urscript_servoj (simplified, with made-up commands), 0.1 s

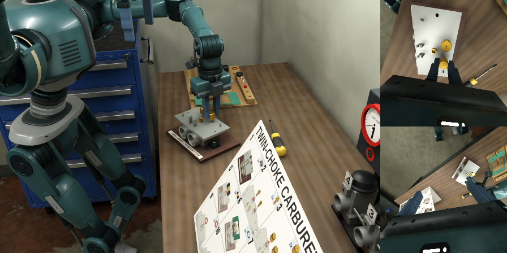R joints 148 31 -116 92 -42 98 -127, 390 -147 412, 0 0 -100, 0 100 0, 110. L joints 93 10 -100 73 -84 83 -165, 516 13 103, 0 2 -100, 73 68 1, 22. Torso joints 419. Base. Camera 738 -925 674, -25 80 -54, 96 26 -5
right: servoj([2.5880, 0.5475, -2.0162, 1.6113, -0.7376, 1.7139, -2.2166])
right: rq_move(0)
left: servoj([1.6318, 0.1742, -1.7411, 1.2671, -1.4716, 1.4510, -2.8838])
left: rq_move(205)
set_torso([0.419])
set_base([0.000, 0.000, 0.0000])

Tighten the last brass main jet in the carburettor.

right: servoj([2.5876, 0.5491, -2.0169, 1.6142, -0.7382, 1.7127, -2.2158])
left: servoj([1.6323, 0.1770, -1.7405, 1.2750, -1.4743, 1.4479, -2.8968])
left: rq_move(218)
set_base([0.000, 0.000, 0.0004])
